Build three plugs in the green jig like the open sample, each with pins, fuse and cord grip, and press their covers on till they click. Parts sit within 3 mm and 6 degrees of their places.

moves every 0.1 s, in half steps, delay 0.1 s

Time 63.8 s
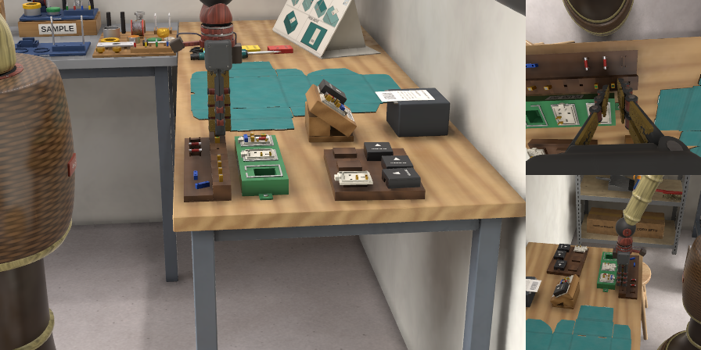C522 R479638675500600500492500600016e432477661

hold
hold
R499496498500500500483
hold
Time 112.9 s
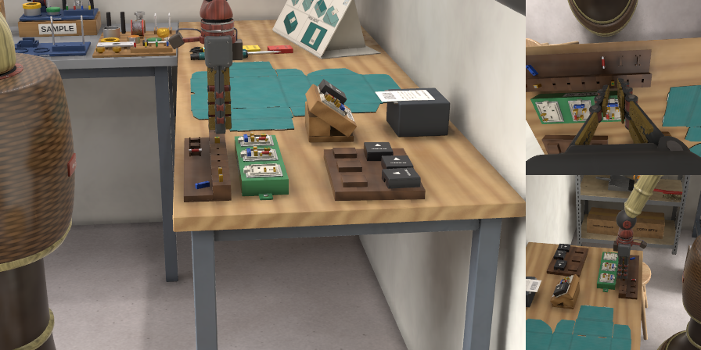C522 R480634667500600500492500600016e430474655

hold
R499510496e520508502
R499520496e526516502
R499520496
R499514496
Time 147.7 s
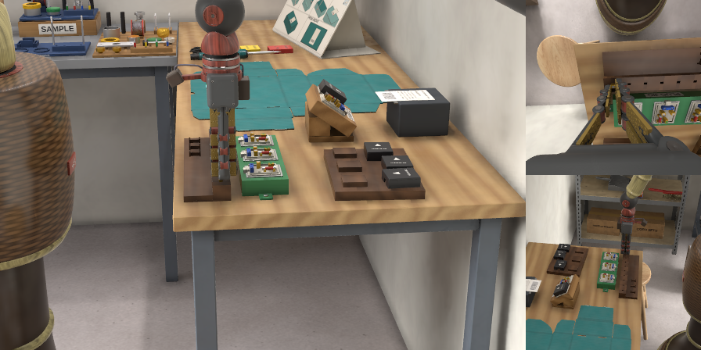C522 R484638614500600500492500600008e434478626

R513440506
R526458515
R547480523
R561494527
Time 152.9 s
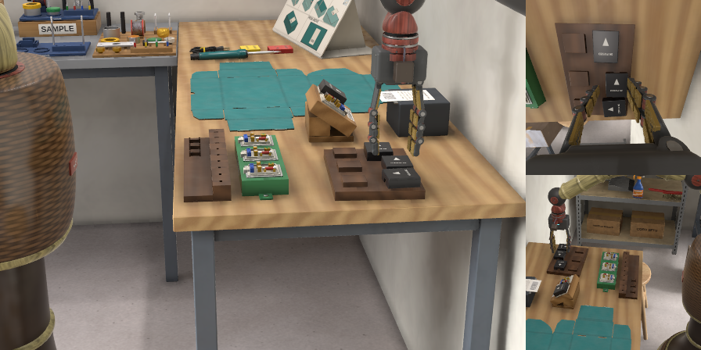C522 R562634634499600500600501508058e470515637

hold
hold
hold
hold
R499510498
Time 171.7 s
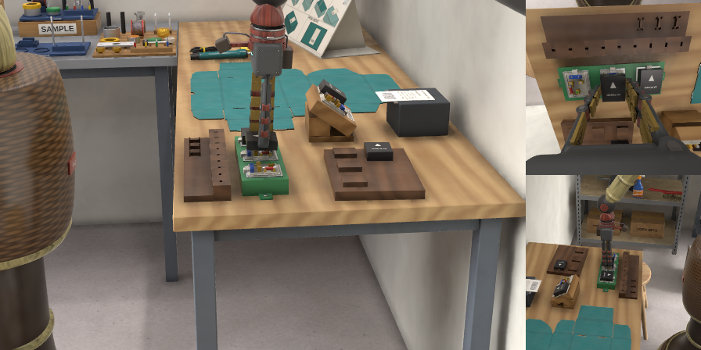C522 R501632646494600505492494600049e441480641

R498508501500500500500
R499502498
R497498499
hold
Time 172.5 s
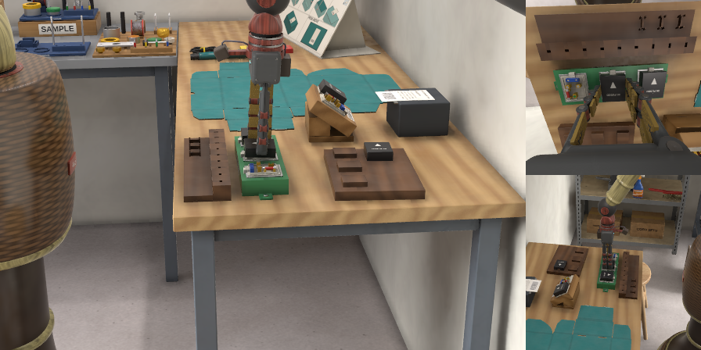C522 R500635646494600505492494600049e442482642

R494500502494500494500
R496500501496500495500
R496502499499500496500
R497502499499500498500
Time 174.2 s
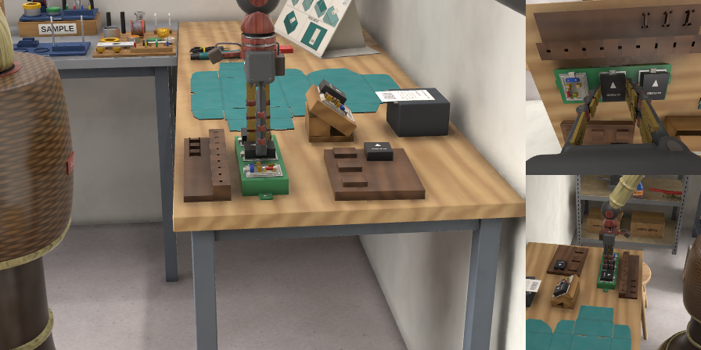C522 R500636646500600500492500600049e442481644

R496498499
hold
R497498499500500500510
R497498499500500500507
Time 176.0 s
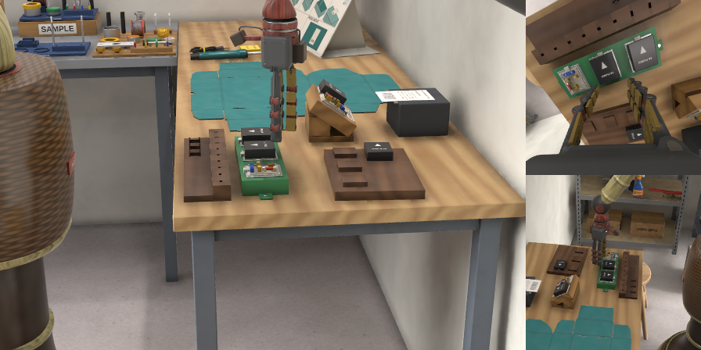C522 R512630648500600500530500595059e444482645

R582500507500568500500
R582500507499568498500
R583502509501568497500
R583502509501568497500
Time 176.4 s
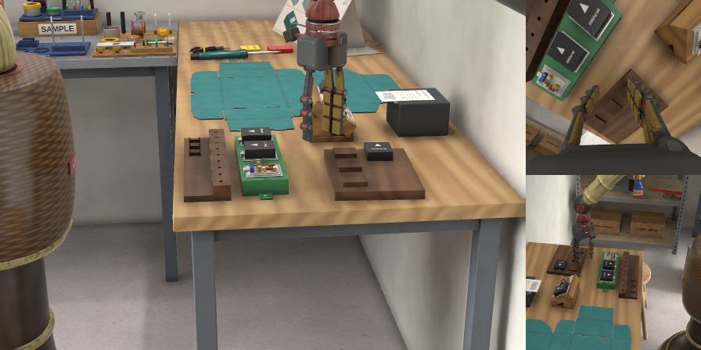C522 R529631650499600500569501572059e454491646

R580500508499566498500
R573502506499560498500
R561504506501550497500
R545506504501540497500
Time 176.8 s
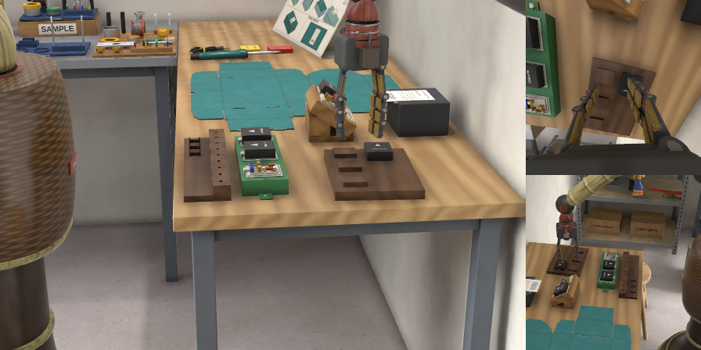C522 R549632653499600500597501525059e463503647

R530504503499528498500
R517502501499516498500
hold
R499498498
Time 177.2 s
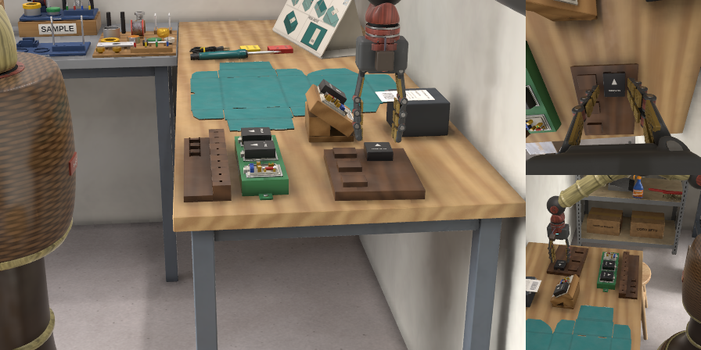C522 R557634654499600500600501502059e467510648

hold
hold
hold
R497510499
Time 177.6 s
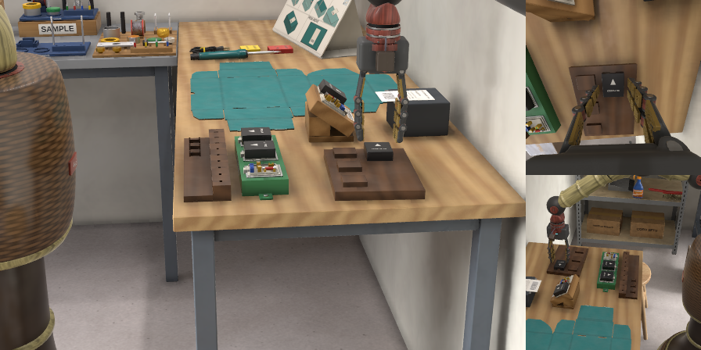C522 R558634654500600500600500502059e467510648

R497522497
R497524497
R499514498
hold
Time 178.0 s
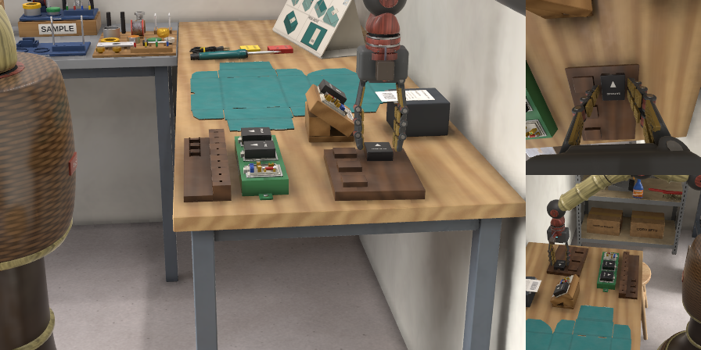C522 R557638654500600500600500502059e468513648

hold
R497496499502500499460
R497498497502500499460
R497498497500500500460
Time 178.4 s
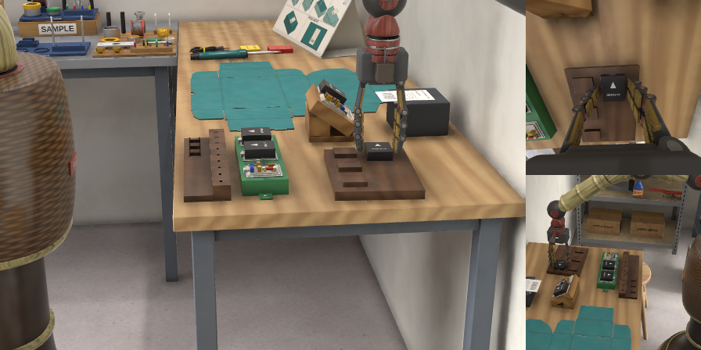C522 R557639654500600500600500502059e469513648

hold
R499496498500500500460
R499496498500500500460
R497496499500500500490
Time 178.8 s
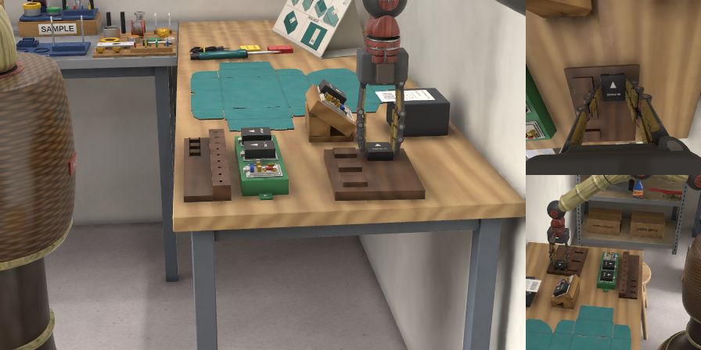C522 R558640653500600500600500502049e469513647

R497496499499500498490
R497496499499500498490
hold
R497496499
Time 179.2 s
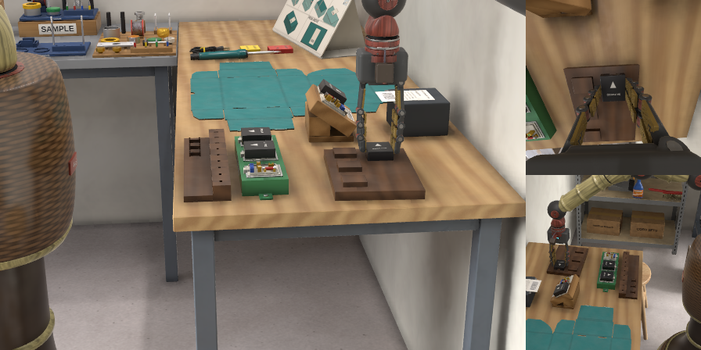C522 R558639654500600500600500502049e469513648

hold
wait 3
R497478499
R495458497500496500500
R482448489500478500500
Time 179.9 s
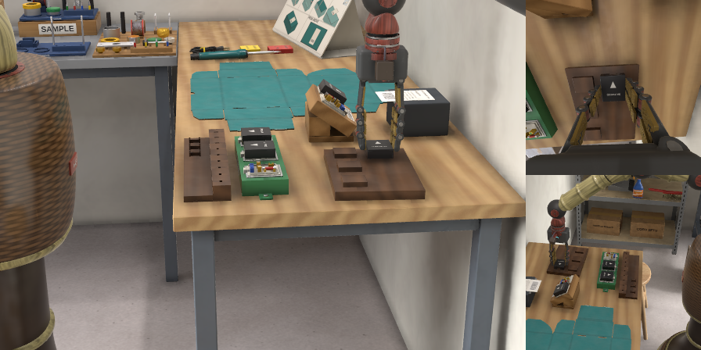C522 R558637654500600500600500502049e468512648

R464452480501458502500
R446466469501444502500
R431482461500436500500
R421496456500434500500
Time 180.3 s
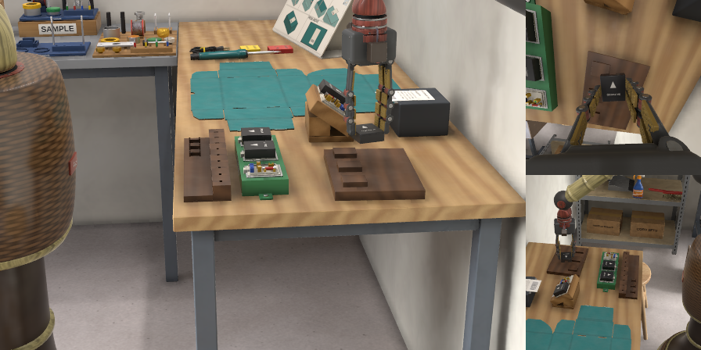C522 R549629649500600500593500536049e463501646

R423496457501434502500
R423496457499432503500
R423496457498432501500
R423498457498432501500
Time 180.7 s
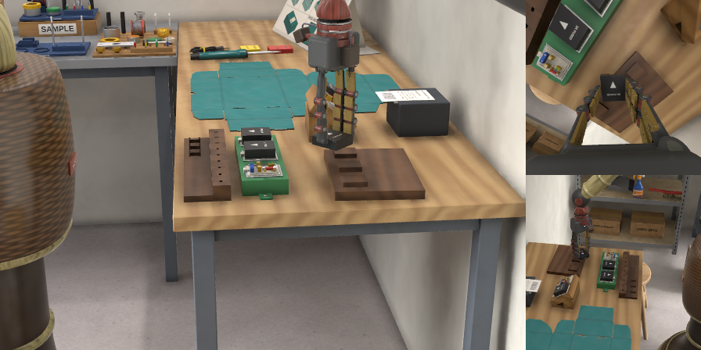C522 R532629639501600500564499577049e454491641

R423496457499434503500
R426496461501436502500
R431498463501440502500
R443498468498450501500
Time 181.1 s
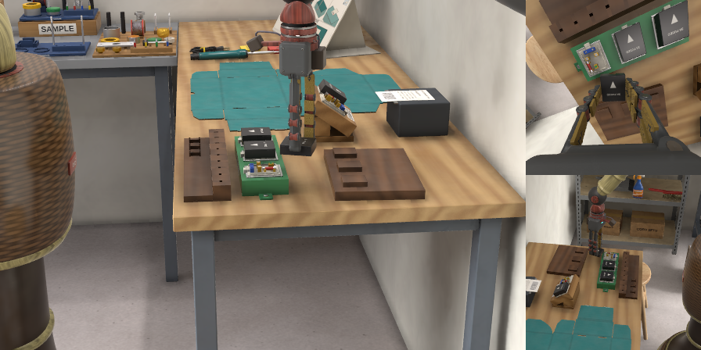C522 R516629631501600501520499598049e446483636

R454498475498462501500
R470496485500474500500
R482496491500484500500
R490498495
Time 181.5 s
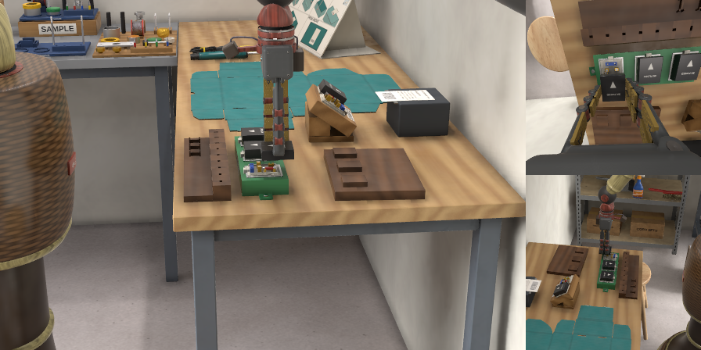C522 R508629626501600500495500600049e441479633

hold
hold
hold
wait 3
R482502495507500508500
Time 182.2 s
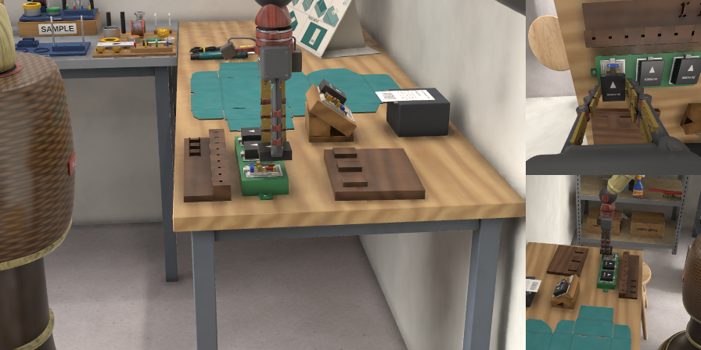C522 R507629625500600500492500600049e440479633

R468508491511502513500
R475516493507502510500
R486520496
R494516500
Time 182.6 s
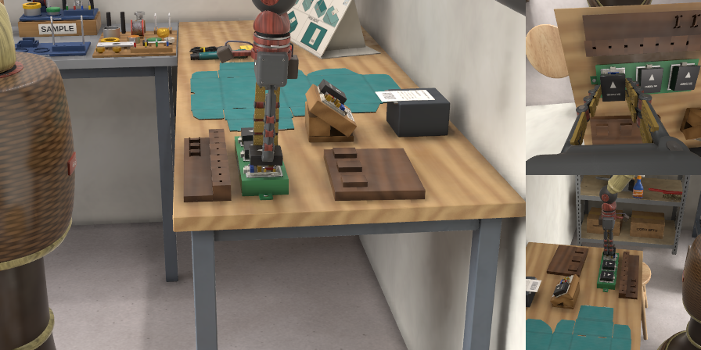C522 R503631624494600505493495600049e442481630

R498508501
R498502501
R496500501
hold
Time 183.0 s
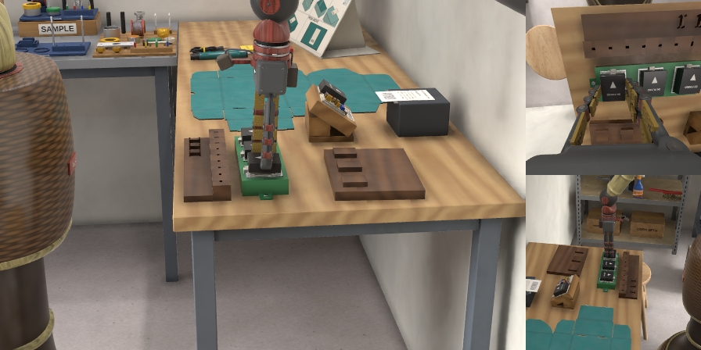C522 R503634624493600505493494600049e443483630

R496496501
R495496504499500498500
R495498504499500496500
R494500502496500495500
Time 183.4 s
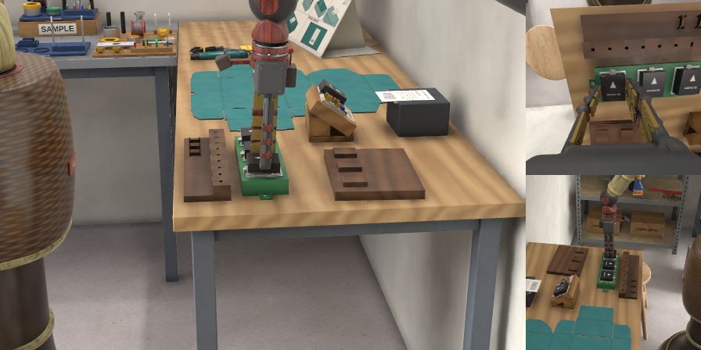C522 R502635625494600505493495600049e443482630

R494500502494500494500
R494500502494500494500
R496502501496500495500
hold
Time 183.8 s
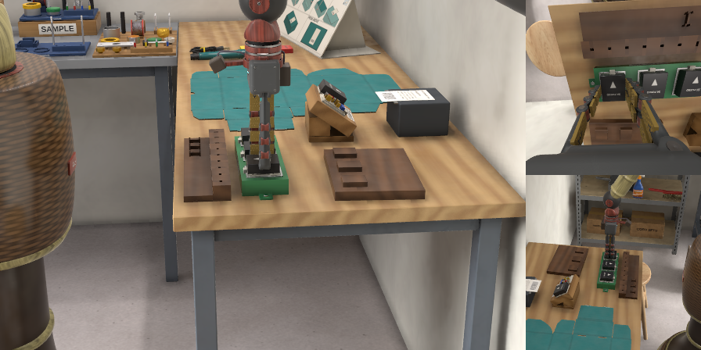C522 R502635625499600501493499600049e441481632

hold
hold
R497506499
R497512499
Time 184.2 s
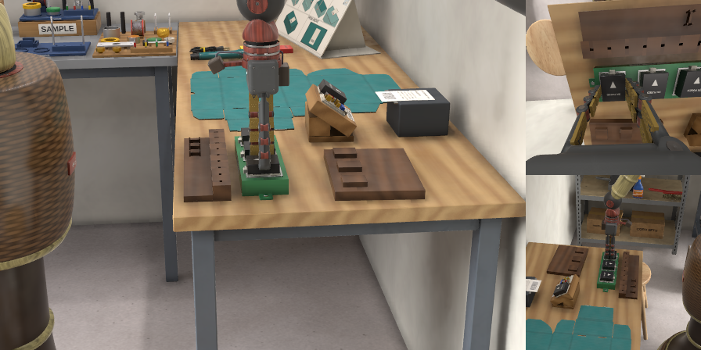C522 R502635625500600500493500600049e441481632

R497516499
R497520499
R497522499
R496520499500500500500
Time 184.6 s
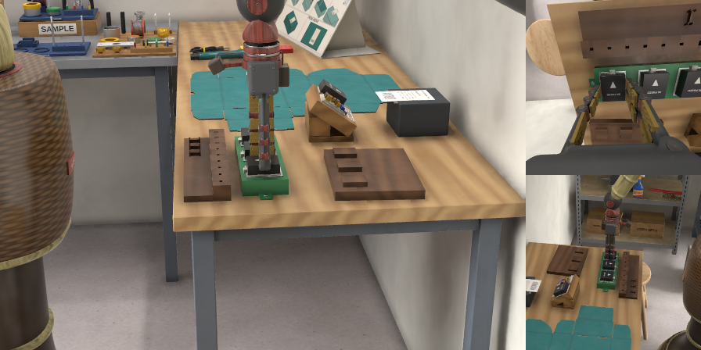C522 R502636625500600500493500600049e442482632

hold
hold
R496512499
R496506499
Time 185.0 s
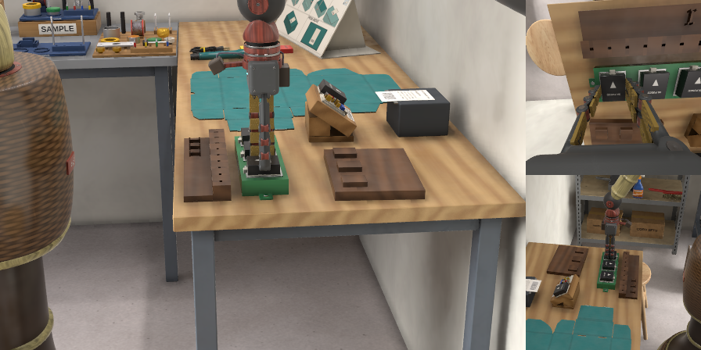C522 R502636625500600500493500600049e442482632

R496502499
R496498499
hold
R496496499500500500510
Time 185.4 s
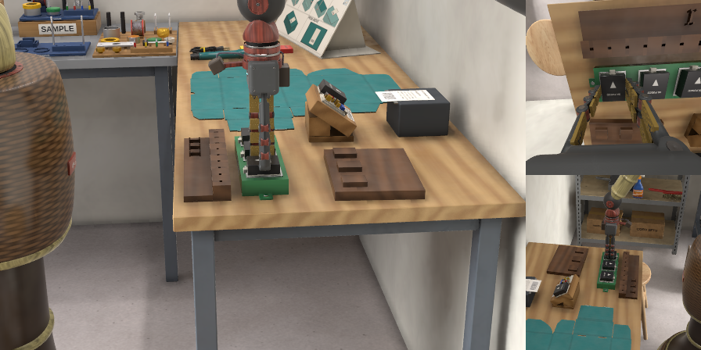C522 R502636625500600500493500600049e441481632

R496496499500500500507
hold
hold
hold
hold
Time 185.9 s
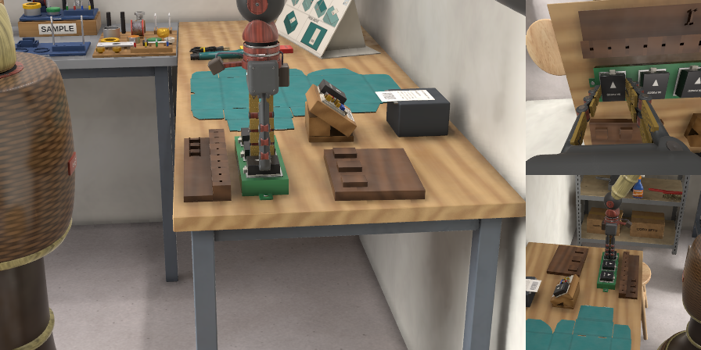C522 R502636625501600500493500600049e441481632

hold
R500496500
hold
hold
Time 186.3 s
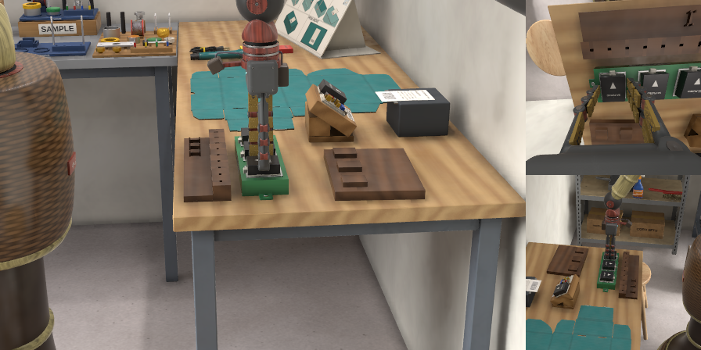C522 R501636625500600500493500600056e441481632

hold
hold
R497482499
R497464499
R499446498
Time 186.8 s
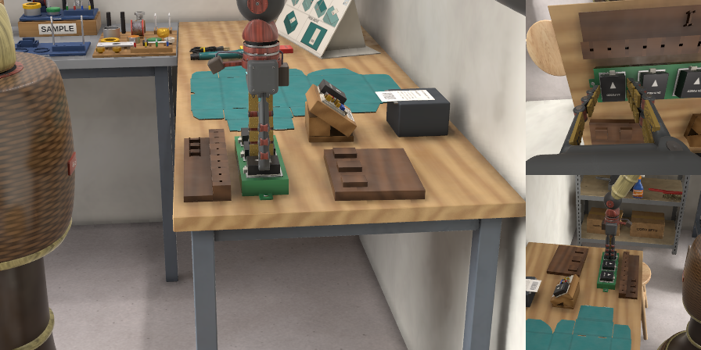C522 R501635625500600500493500600056e440480632

R498440501
R500442500
R498452501
R499468498
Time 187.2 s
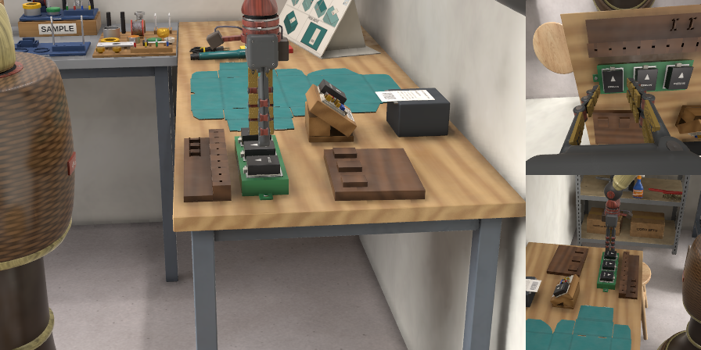C522 R501623625500600500493500600056e434474633

R497480499
hold
hold
hold
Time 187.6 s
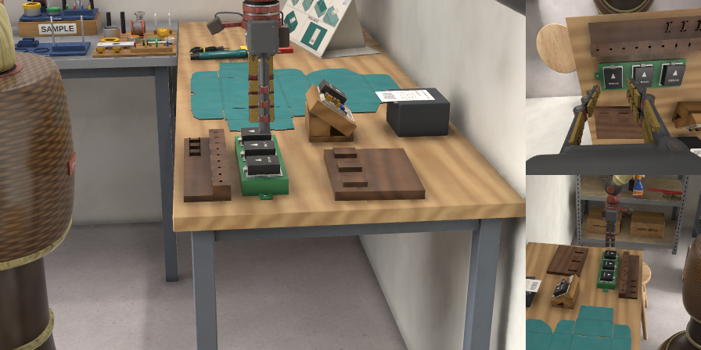C522 R501618625500600500493500600056e432471634

hold
hold
hold
hold
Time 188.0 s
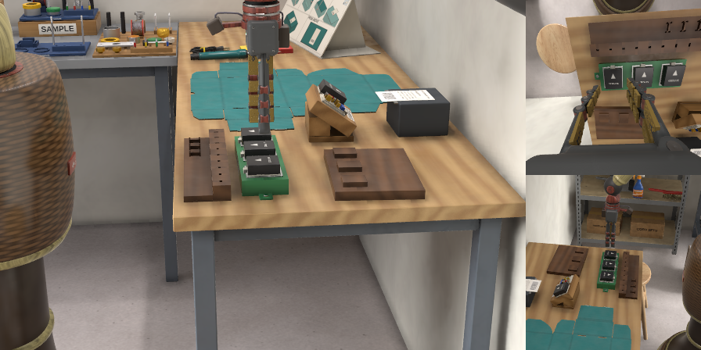C522 R501618625500600500493500600056e432471634

hold
hold
hold
hold
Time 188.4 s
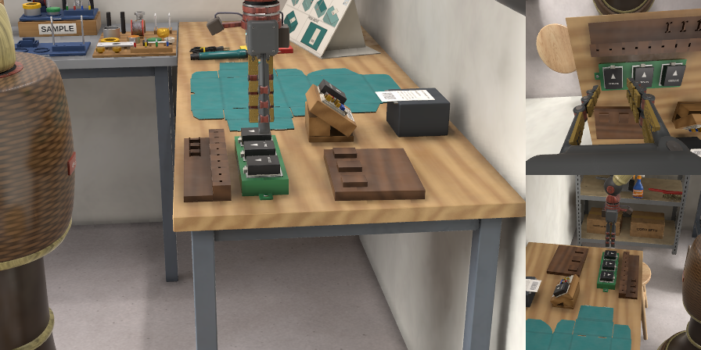C522 R501618625500600500493500600056e432471634

done
